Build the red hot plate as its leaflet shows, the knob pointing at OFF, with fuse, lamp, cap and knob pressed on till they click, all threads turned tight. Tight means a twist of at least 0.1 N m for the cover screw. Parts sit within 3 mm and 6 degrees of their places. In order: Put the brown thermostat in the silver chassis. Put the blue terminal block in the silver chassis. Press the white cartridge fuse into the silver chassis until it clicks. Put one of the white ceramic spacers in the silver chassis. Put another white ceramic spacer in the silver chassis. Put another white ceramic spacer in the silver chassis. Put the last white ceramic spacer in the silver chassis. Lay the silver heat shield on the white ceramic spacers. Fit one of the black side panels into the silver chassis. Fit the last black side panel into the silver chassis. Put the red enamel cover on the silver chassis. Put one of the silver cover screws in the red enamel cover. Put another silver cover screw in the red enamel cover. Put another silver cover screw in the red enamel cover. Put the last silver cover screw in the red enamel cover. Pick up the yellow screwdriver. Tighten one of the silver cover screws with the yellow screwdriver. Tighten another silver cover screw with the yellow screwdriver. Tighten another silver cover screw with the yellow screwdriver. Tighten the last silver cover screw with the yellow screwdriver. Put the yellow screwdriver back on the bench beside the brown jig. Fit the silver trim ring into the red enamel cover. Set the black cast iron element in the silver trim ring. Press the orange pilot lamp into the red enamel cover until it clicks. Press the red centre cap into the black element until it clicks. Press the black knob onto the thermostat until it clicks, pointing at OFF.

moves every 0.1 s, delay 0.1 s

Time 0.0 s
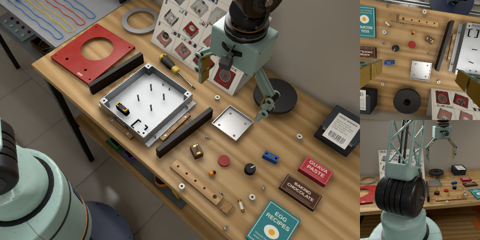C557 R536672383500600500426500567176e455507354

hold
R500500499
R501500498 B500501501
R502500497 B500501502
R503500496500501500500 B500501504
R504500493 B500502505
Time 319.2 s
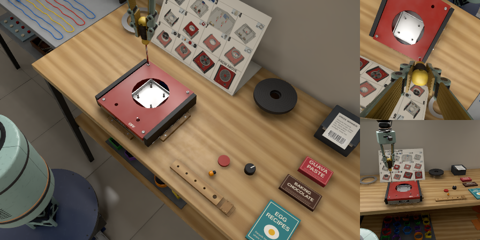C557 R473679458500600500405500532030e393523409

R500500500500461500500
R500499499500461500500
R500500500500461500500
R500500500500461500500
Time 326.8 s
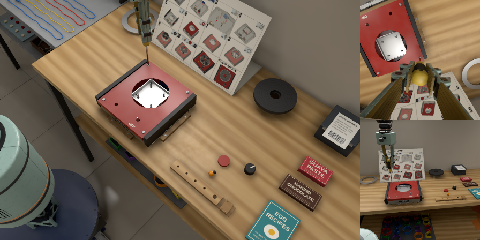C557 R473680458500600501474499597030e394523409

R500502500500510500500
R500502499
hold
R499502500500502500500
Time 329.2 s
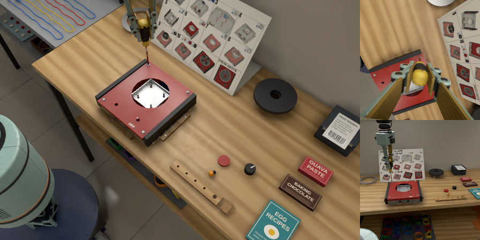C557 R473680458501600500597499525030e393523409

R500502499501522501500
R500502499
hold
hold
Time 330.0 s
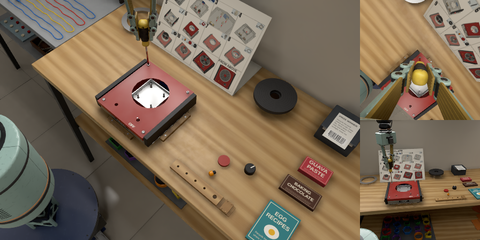C557 R473680458500600500600500497030e394523409

R500493500500499500500
R499490500
R500493500
hold
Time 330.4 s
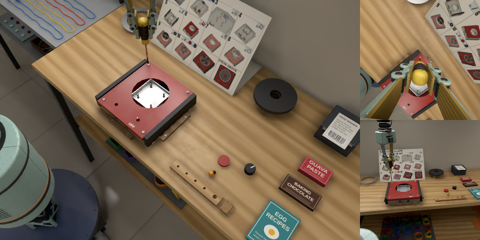C557 R473678458501600500600499500030e392522408

hold
hold
R502496498500492500500
R504493496500483500500
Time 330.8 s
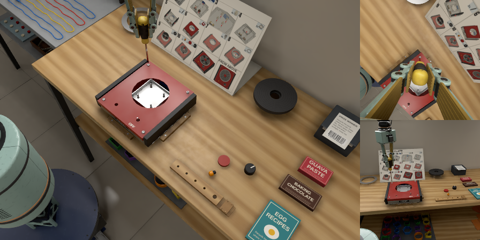C557 R473677458500600500600500500030e392522408

R507494494500474501500
R509498492500467500500
R510500491500463500500
R510500491500463499500
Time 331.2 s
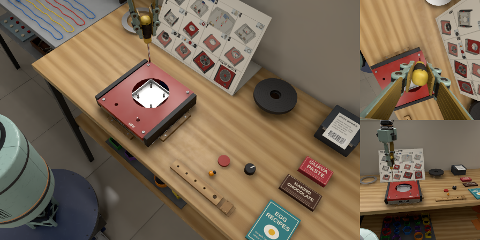C557 R475675456500600500595500530030e393522407

R510500492499464499500
R510500491499463499500
R510500491499463500500
R510500491499463500500
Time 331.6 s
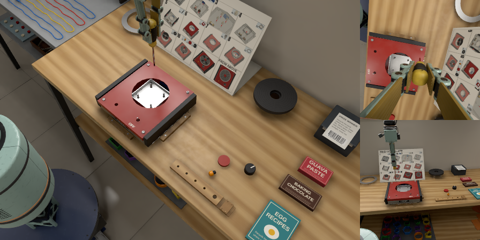C557 R480675452500600500558500581030e395523406

R510500492499464500500
R510500491500464499500
R510500491500463499500
R509499491500463500500
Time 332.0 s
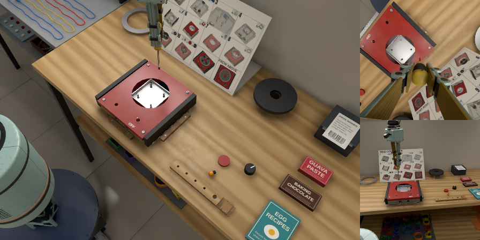C557 R485675448500600500506500600030e398523405

R510500492499463500500
R510500491499463499500
R510500491500463499500
R510499491500463499500
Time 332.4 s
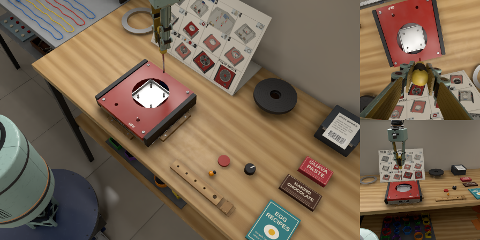C557 R489675444500600500450500587030e400524403

R510500491499462500500
R510500491499462500500
R511500491500462500500
R510500491500462499500
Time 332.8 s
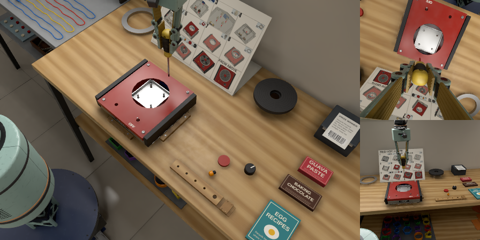C557 R493675440500600500414500551030e403525402

R510500491500462499500
R510500491499461499500
R510500491499462500500
R510500492499462500500
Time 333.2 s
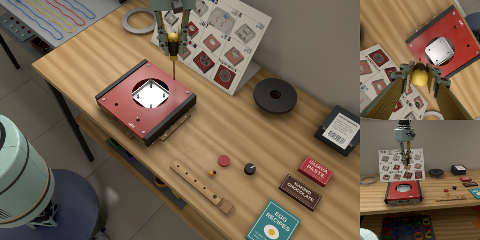C557 R498675436500600500401500487030e405526401

R511499491500462499500
R510500491500462499500
R510500490500462500500
R510500491499462500500
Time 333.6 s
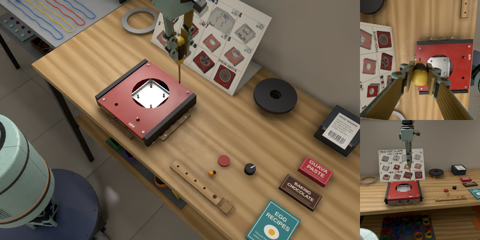C557 R502675432500600500425500434030e408527400

R510500491499462500500
R510500491500462499500
R511500491500462499500
R508502493500470500500
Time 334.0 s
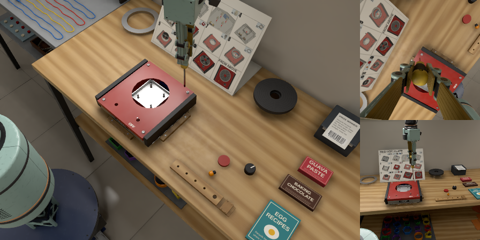C557 R507675428500600500474500403030e411528398

R505506496499481500500
R503506498499490499500
hold
hold
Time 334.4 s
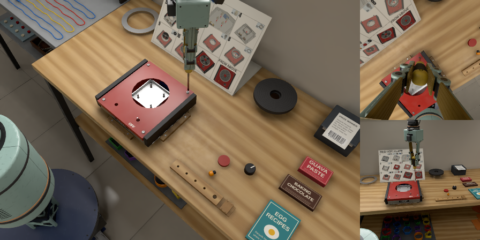C557 R509677425500600499507499400030e413529398

R499501499501500500500
R498502499
R498502499
R499502500
